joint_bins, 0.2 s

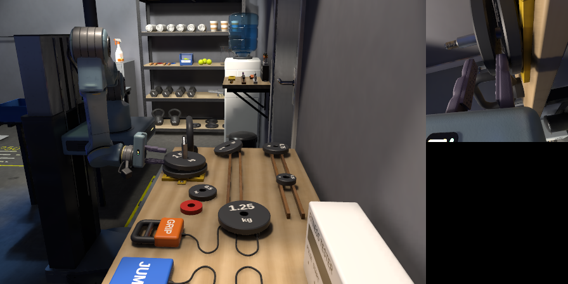R joints 75 61 -2 133 70 108 42, 331 -325 43, 99 1 -11, -11 -1 -99, 26. Torso joints 511. Base. Camera 563 -1302 424, -7 95 -31, 100 7 -1

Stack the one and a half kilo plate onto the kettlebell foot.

113 107 109 130 138 114 150 92 128 128 128 128
